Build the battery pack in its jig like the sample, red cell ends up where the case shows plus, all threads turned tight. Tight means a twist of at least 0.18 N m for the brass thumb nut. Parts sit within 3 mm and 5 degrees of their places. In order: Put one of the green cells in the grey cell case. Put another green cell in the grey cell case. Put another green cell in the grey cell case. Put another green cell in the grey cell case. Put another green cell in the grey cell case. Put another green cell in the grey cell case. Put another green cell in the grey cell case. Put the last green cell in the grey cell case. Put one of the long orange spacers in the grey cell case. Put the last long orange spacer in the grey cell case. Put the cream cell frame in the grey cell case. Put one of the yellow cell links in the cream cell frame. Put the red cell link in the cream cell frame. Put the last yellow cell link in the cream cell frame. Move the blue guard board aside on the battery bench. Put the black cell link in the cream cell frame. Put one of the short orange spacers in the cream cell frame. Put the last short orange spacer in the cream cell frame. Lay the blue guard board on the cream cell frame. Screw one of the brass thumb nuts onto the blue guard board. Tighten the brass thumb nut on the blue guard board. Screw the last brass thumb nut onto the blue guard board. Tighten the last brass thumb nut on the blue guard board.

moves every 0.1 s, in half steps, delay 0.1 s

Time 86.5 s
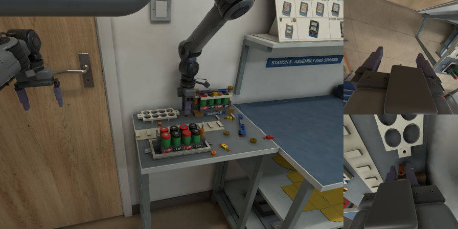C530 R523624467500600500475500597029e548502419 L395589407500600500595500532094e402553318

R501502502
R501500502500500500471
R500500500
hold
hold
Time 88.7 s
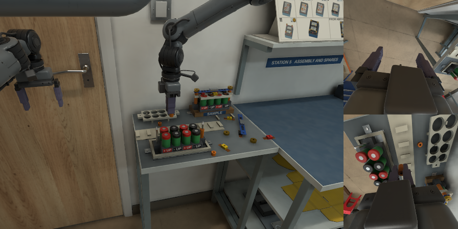C530 R502599423500600501475499597016e565491415 L395589407500600500595500532094e402553318

R462464418
R463468422
R468476431
R478496455
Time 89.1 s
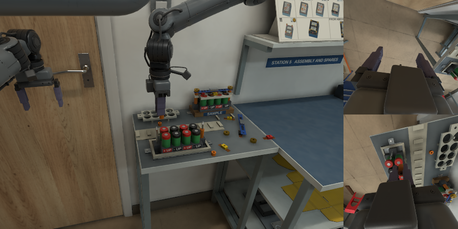C530 R494592405500600501475499597016e560493417 L395589407500600500595500532094e402553318

R489512479
R496512495
R500504500
hold
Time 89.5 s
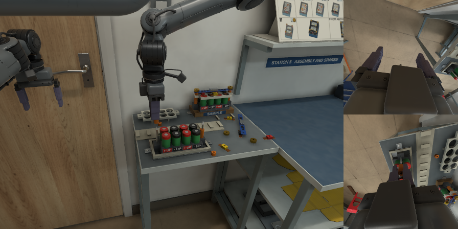C530 R491593401500600500475500597016e558495418 L395589407500600500595500532094e402553318

hold
R500508500
R500514500
R500518500
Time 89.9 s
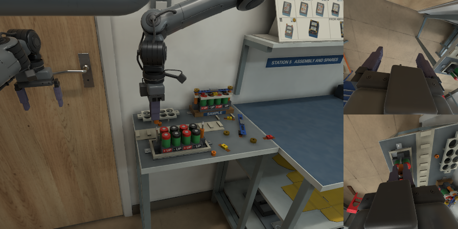C530 R491594401500600500475500597016e558496417 L395589407500600500595500532094e402553318

R500520500
R500520500
R502520499
R500520500
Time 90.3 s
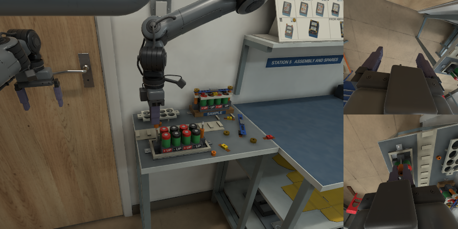C530 R491598401500600500475500597016e557498417 L395589407500600500595500532094e402553318

R500516500
R500508500
hold
hold
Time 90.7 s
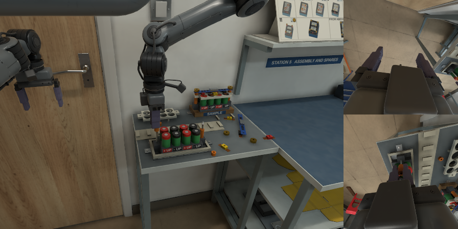C530 R492601401500600500475500597016e557499416 L395589407500600500595500532094e402553318

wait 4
R498510501
R498522501e491506503
R499532498
R500534500
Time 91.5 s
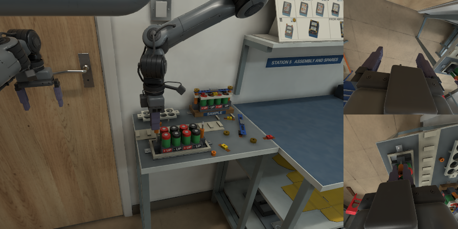C530 R491605401500600500475500597016e556501417 L395589407500600500595500532094e402553318

R500536500
R500536500
R500532500
R500524500
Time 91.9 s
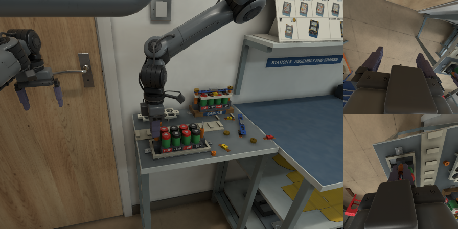C530 R491613401500600500475500597016e555505415 L395589407500600500595500532094e402553318

R500514500
hold
hold
R500502500500500500510
R500502500500500500508
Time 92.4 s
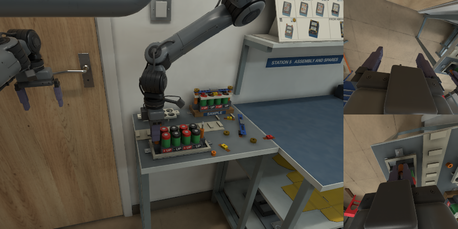C530 R491615401500600500474500597016e554506415 L395589407500600500595500532094e402553318

hold
hold
hold
hold
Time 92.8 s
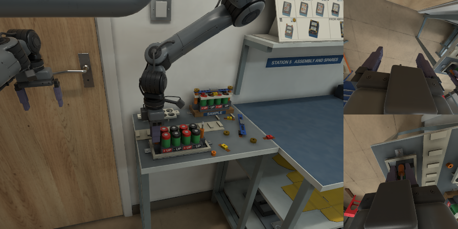C530 R491615401500600500474500597024e554506415 L395589407500600500595500532094e402553318

hold
hold
R500484500
R500466500
R501444502
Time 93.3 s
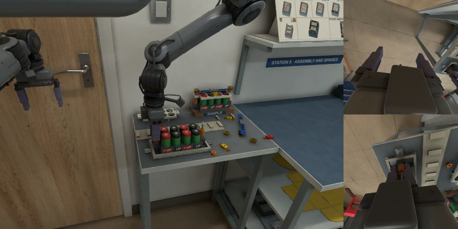C530 R491612401500600500474500597024e555504415 L395589407500600500595500532094e402553318

R500428500
R500426506499492498500e503460516
R498438513499482498540
R496460527500462500540
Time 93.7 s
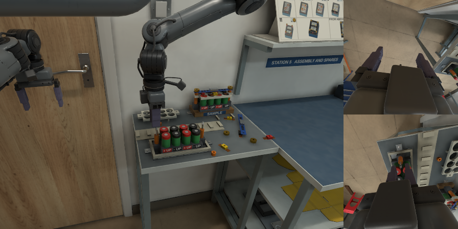C530 R491596402500600500468500595024e557496418 L395589407500600500595500532094e402553318

R500484538500442500540
R500504551500426500540
R499516559500416500540e491482511
R498522562500410500540
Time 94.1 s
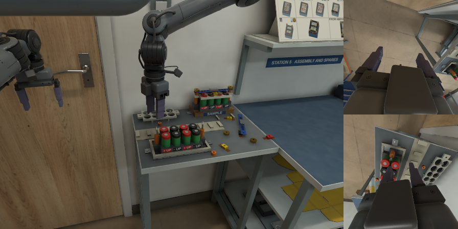C530 R491596413500600500424500565059e556492420 L395589407500600500595500532094e402553318

R498522562500408500533
R498522562500408500500
R498522562500408500500
R498522562500408500500e474484517
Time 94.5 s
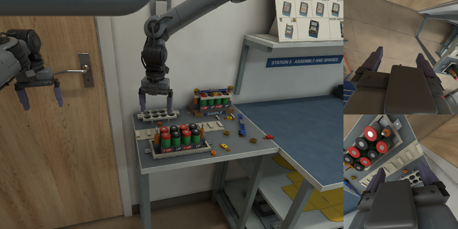C530 R491601427500600500400500500092e552490422 L395589407500600500595500532094e402553318

R500522561501408502500
R498522562503408501500
R500522561502410499500
R497522560500410500500
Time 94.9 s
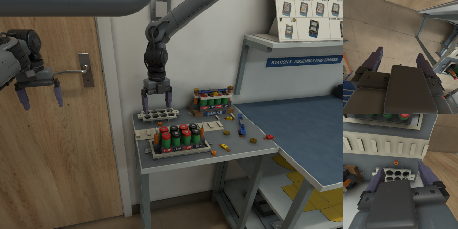C530 R490606441500600500424500435092e545488426 L395589407500600500595500532094e402553318

R498522562500408500500
R498522564500408500500e461502509
R498522562500410500500e462514507
R498524556500414500500e461518505
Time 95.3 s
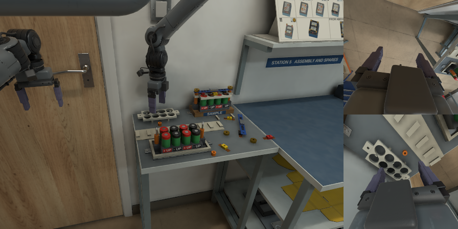C530 R490611455500600500483500401092e535489428 L395589407500600500595500532094e402553318

R500526551500422500500
R501526535501448502500
R499526517503474501500
R501518504
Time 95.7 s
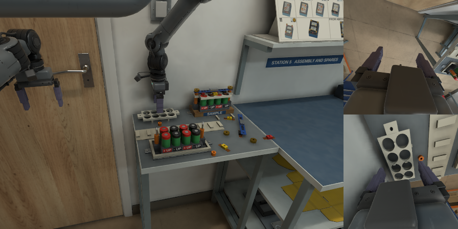C530 R490617463500600500525500403092e528492429 L395589407500600500595500532094e402553318

R500506500500498500500
hold
hold
R500510500
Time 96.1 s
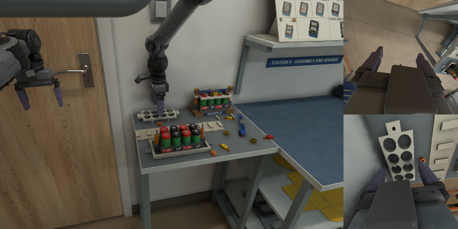C530 R490618463500600500526500403092e528493429 L395589407500600500595500532094e402553318

R502520499
R501528497
R502530499
R500526500
